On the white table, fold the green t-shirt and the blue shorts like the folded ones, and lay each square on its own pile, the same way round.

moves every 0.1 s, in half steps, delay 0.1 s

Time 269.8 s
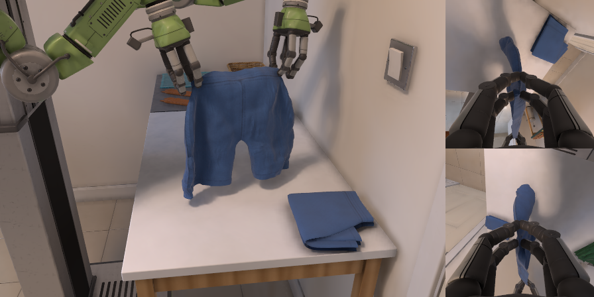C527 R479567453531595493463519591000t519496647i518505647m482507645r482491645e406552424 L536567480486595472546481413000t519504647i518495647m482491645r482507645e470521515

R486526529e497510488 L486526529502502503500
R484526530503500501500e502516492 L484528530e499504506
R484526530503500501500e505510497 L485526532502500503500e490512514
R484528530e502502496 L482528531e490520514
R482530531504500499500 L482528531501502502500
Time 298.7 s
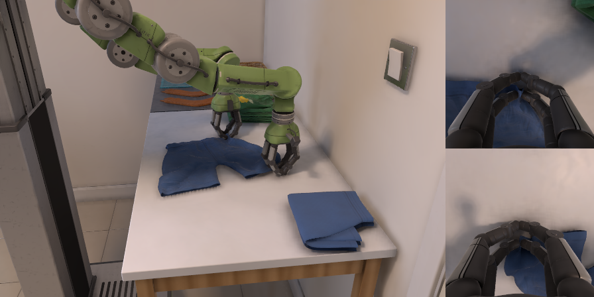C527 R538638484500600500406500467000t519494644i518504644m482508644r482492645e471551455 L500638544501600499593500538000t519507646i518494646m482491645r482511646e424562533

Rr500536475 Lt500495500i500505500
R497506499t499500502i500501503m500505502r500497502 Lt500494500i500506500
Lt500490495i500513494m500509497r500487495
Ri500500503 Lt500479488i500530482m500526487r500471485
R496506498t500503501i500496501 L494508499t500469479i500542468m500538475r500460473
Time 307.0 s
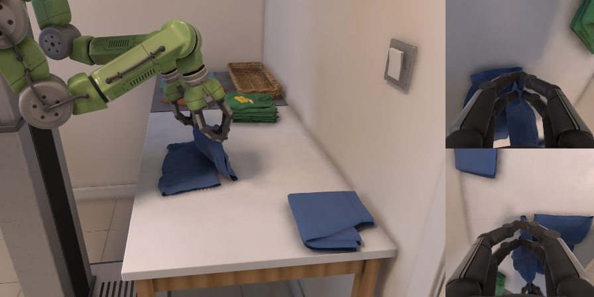C527 R494602465533594509410534473000t518495647i518504647m482509645r482493645e407565427 L471618531532594514587466536000t519504647i518495647m482492645r482509646e376556536

R452516482499504496500e443492468 L473504489503500493500e473500525
R452518482501504494500 L473506489503500493500
R456520484502504496500 L476508489503500493500
R460524483502504496500 L477512491501500494500
R463526484502504496500 L480512492501500494500
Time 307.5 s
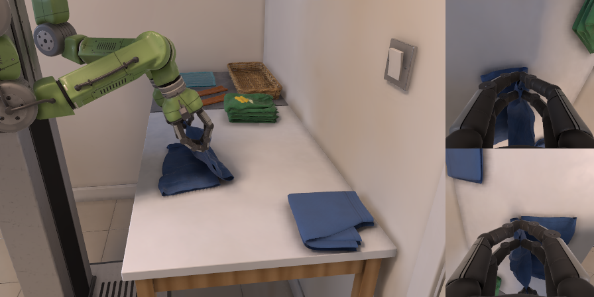C527 R482607460537592508411538477000t518495647i518504647m482509645r482493645e393562418 L464620528537591516584459535000t519504647i518495647m482492645r482509646e369555544

R467526486502504496500 L482510491502500496500
R469526487502504496500 L483512492502500496500
R469528487501504497500 L484512494501500494500
R471530488501502497500 L484514494501500494500
R476528489501504497500 L487514494501500494500
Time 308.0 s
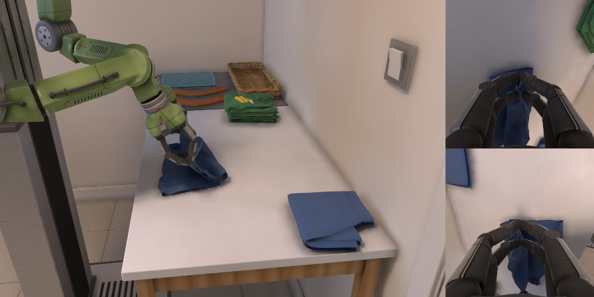C527 R474615457541591508411541480000t518495647i518504647m482509645r482493645e384558410 L460624526541589518582455534000t519504647i518495647m482492645r482509646e368553552

R480528492501504497500 L489512495501500494500
R483528492502502496500 L489512495502500496500
R483530492502502496500 L491514494502500496500
R484528494501504497500 L492514496502500496500
R487526494501504497500 L493512497502500496500
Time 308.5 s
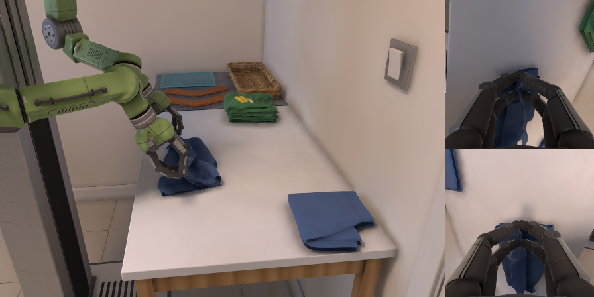C527 R469622455543590508412544483000t518495647i518504647m482509645r482493645e381556405 L457627525545587519580451534000t519504647i518495647m482492645r482509646e370553557

R489526495501502497500 L493512497502500496500
R491526497501502497500 L493512497501500497500
R493524497501502497500 L496512498501500497500
R493522497501502497500 L499510498501500497500
R493520497 L499508498501500497500
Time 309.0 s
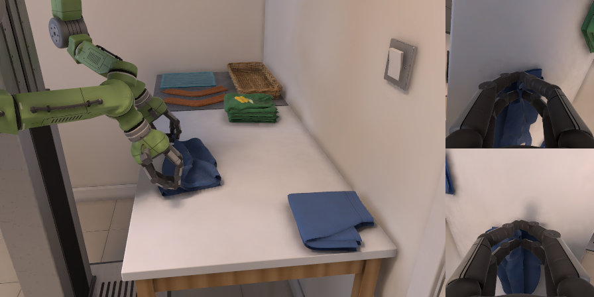C527 R466630453546588507413547486000t518495647i518504647m482509645r482493645e382555400 L456630524548585521579448533000t519504647i518495647m482492645r482509646e373554562

R497512499502502499500e502498496 L499506498501500497500e507510510
R500504500
R500500500500500500500
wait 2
R499498498 L498500501
R494498499501502497500 L497500499502500499500
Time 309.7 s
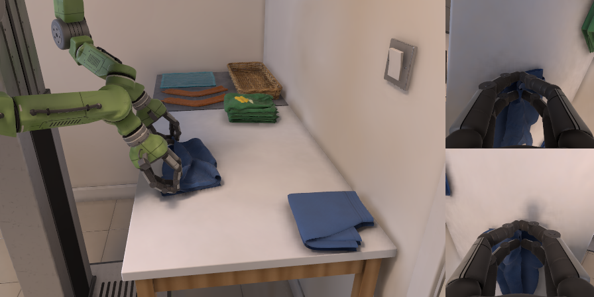C527 R466631453547588507413547486000t518495647i518504647m482509645r482493645e382555399 L456631524549585521578447533000t519504647i518495647m482492645r482509646e374555563

R492498498 L497502499
R492498498501502497500 L497502499501502497500
R491498497 L497502499501502497500
R489498498501504497500 L497502499501502497500
R489500498 L496502501
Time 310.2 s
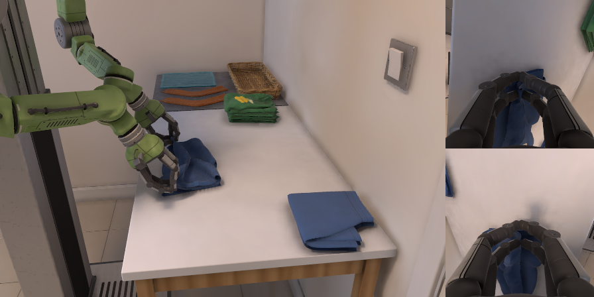C527 R464631453548587507414549488000t518495647i518504647m482509645r482493645e384553394 L455632524551584521577445532000t519504647i518495647m482492645r482509646e375555566

R491502497 L494502499501500497500
R491504497500504500500 L496502498502500496500
R492506498 L497502499502502496500
R494508499500502500500 L496502501
R494508499500502500500 L496502501
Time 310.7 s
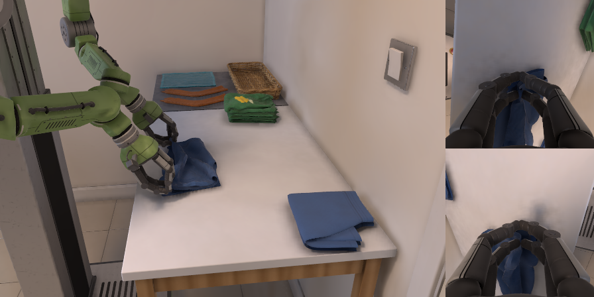C527 R461632452550587505414550491000t518495647i518504647m482509645r482493645e389552388 L454632524554582521576442530000t519504647i518495647m482492645r482509646e379554569

R494508499500502500500 L497502499502502499500
R494508499500502500500 L497502499
hold
hold
hold
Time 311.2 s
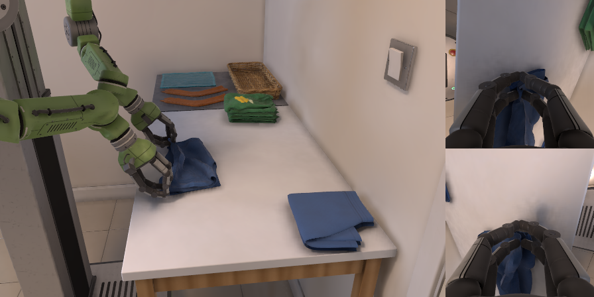C527 R460633452550587504414550492000t518495647i518504647m482509645r482493645e392553387 L453633524554581521576442529000t519504647i518495647m482492645r482509646e380554570

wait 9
L499500498t500472482i500539471m500534478r500463475
L496500498t500483489i500526484m500523488r500474486
L496500498t500502498i500502497m500503499r500495498
L496500498t500504500i500496500m500499502r500499501
L496500498t500508500i500491500m500493502r500505500
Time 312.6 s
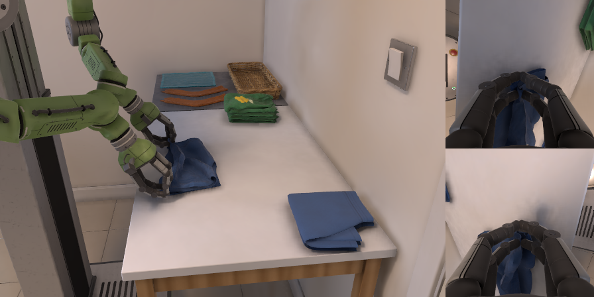C527 R460633452550587504414550492000t518495647i518504647m482509645r482493645e392553387 L452633523554581521576442529000t519506647i518495647m482492645r482509646e381554571

L494500499t500504500i500495500m500496501r500502500
Lt500508500i500491500m500491500r500508499
L497500499t500502500i500497500m500499500r500502500
L496498498t500506500i500493500m500495500r500506500
L496498498
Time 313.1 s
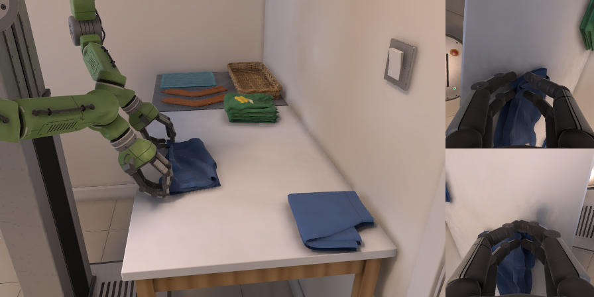C527 R460633452550587504414550492000t518495647i518504647m482509645r482493645e392553387 L451633523554581522576442529013t519515647i518486647m482484647r482515646e383554573

L494490499498500501500
L494480499498500504500
L494472499497500507500
L493470500496500508500
L494472499496500508500
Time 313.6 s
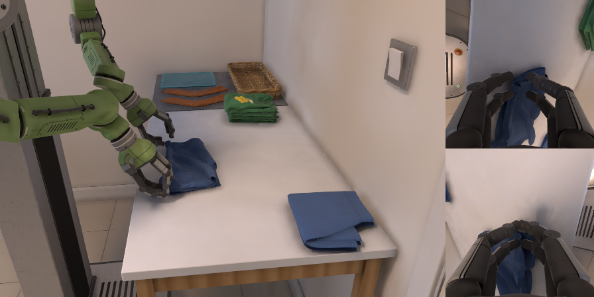C527 R460633452550587504414550492000t518495647i518504647m482509645r482493645e392553387 L450628522551583520578445530021t519519647i518481646m482481647r482519647e381552574

L497478499497500509500t500502500i500498500m500498500r500502500
L500484500496502512500
L503488498496504515500t500503500i500497500m500498500r500502500
L506488491496504515500t500503500i500497500m500497500r500503500
L508490487496504515500
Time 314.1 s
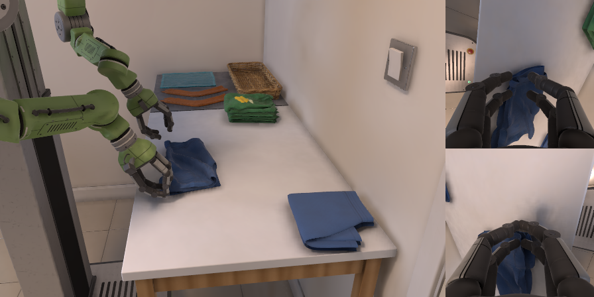C527 R460633452550587504414550492000t518495647i518504647m482509645r482493645e392553387 L449623522542590515584455531026t519521647i518479646m482479647r482521647e371551566

L512490485495504518500t500503500i500496500m500496500r500504500
L517490482495504518500i500497500
L518492476494506516500t500504500i500496500m500496500r500504500
L520492472494506516500t500502500i500498500m500498500r500502500
L523494470495504518500t500504500i500496500m500496500r500504500
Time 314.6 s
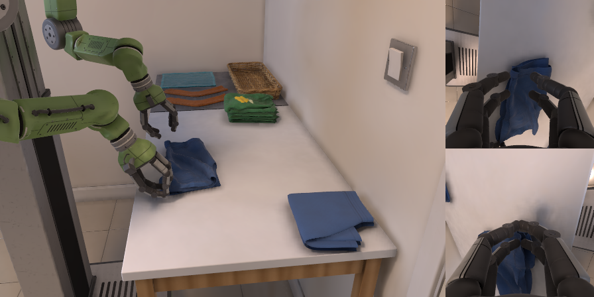C527 R460633451550587504414550492000t518495647i518504647m482509645r482493645e392553387 L452621517529595510591469529034t519525647i518475647m482475647r482525647e371554555

L525496466495504518500t500502500i500498500m500498500r500502500
L529496464495504518500t500504500i500496500m500496500r500504500
L529496464496504515500t500502500i500498500
L529496464496504515500t500504500i500495500m500495500r500505500
L530496463494504513500t500503500
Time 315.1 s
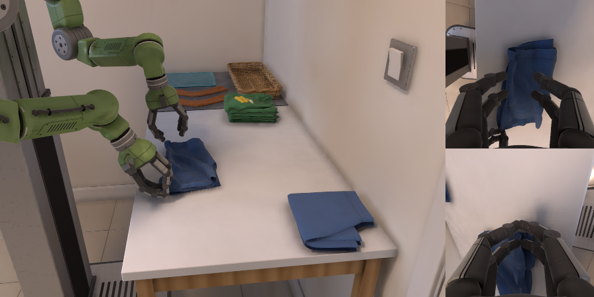C527 R460633451550587504414550492000t518495647i518504647m482509645r482493645e392553387 L458620507514599504595485526043t519530647i518471647m482470647r482529647e383559544

L529496464496502512500
L528498467496502512500
L528498469497504509500
L524498474498504508500
L513500487
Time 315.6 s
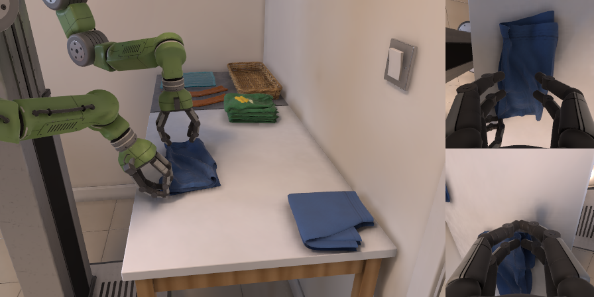C527 R460633451550587504414550492000t518495647i518504647m482509645r482493645e392553387 L466619498503600501597497523050t519533647i518467647m482467647r482533647e398562535

L504500495498500501500
hold
hold
hold
hold
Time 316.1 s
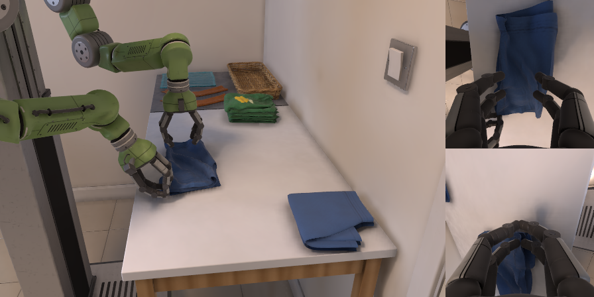C527 R460633451550587504414550492000t518495647i518504647m482509645r482493645e392553387 L468619496500600500597500522050t519533647i518467647m482467647r482533647e401562533

L511500491500498500500
L522500478
L529500471500496500500
L530502470500494500500
L532502469
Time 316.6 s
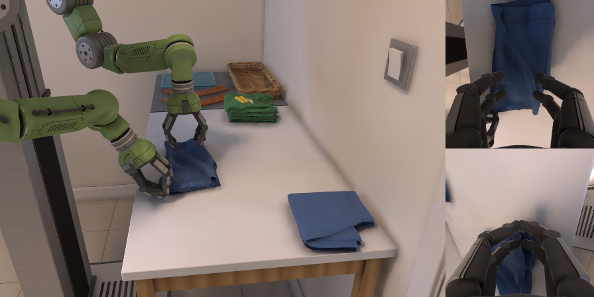C527 R460633451550587504414550492000t518495647i518504647m482509645r482493645e392553387 L473619491500600500597500525050t519533647i518467647m482467647r482533647e408563529

L533504466500496500500
L531504467499494498500
L532506469497494499500
L529508471498494501500
L527510472500494500500
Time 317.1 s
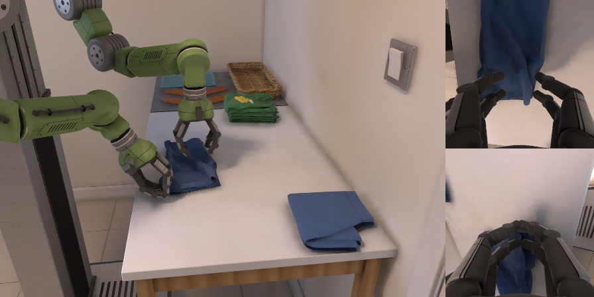C527 R460633451550587504414550492000t518495647i518504647m482509645r482493645e392553387 L482621482500600500595500530050t519533647i518467647m482467647r482533647e418563523

L522512476499494498500
L520512479499494498500
L516516484
L513524487
L509532489
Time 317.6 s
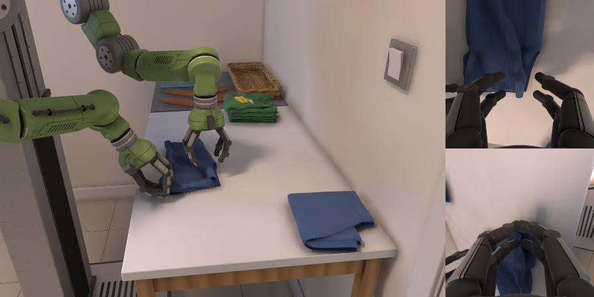C527 R460633451550587504414550492000t518495647i518504647m482509645r482493645e392553387 L487624476500600500594500534050t519533647i518467647m482467647r482533647e423563519

L509534492
L506532494
L505528497
L507516503
L512504507
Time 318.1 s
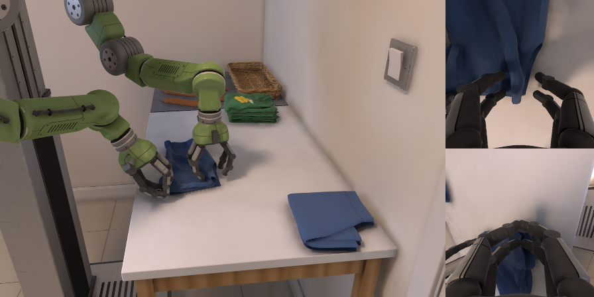C527 R460633451550587504414550492000t518495647i518504647m482509645r482493645e392553387 L490634473500600500594500534050t519533647i518467647m482467647r482533647e427564516

L514500507
L517500508
L518498509
L518500509
L520500508
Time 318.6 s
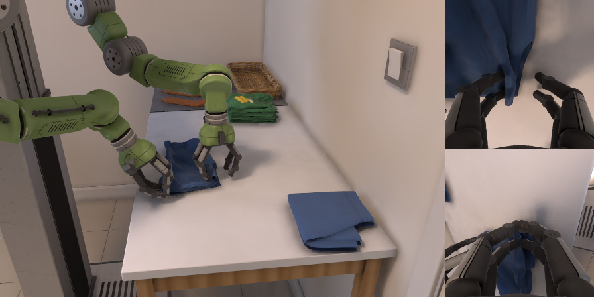C527 R460633451550587504414550492000t518495647i518504647m482509645r482493645e392553387 L495634475500600500594500534050t519533647i518467647m482467647r482533647e430563516

L520498508
L519498511
L521498510
L520500508
L517500508
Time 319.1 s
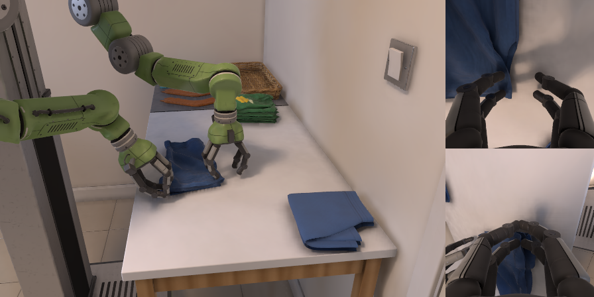C527 R460633451550587504414550492000t518495647i518504647m482509645r482493645e392553387 L501634477500600500594500534050t519533647i518467647m482467647r482533647e434561515

L517498508
L516498509
L514498507
L512500507
L511498505
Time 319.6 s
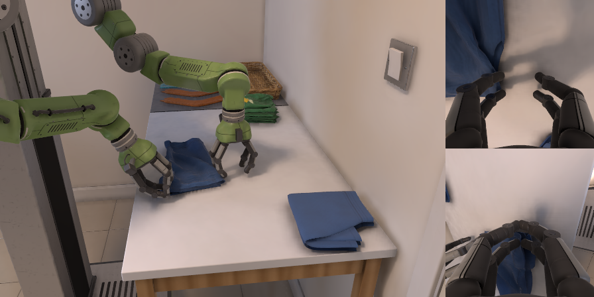C527 R460633451550587504414550492000t518495647i518504647m482509645r482493645e392553387 L505634479500600500594500534050t519533647i518467647m482467647r482533647e437560514

L509496503
L508490504
L506486506
L505482504
L504480502
